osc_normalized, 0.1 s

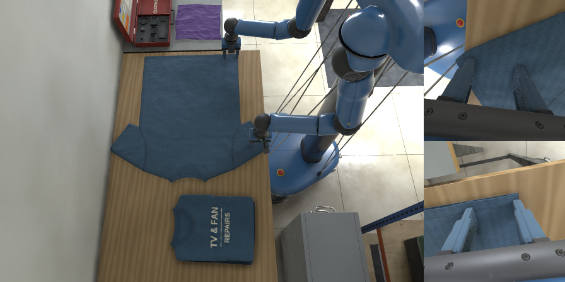R 388 -329 21, 0 0 -100, -100 -1 0, 54. L 275 176 20, 0 0 -100, 100 0 0, 56. Base. Camera 450 787 1499, 3 -39 -92, -100 1 -3

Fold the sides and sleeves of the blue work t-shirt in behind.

[-0.001, 0.000, -0.003, 0.000, 0.000, 0.000, -0.15, 0.000, 0.000, -0.004, 0.000, 0.000, 0.000, -0.19, 0.000, 0.000, 0.000]
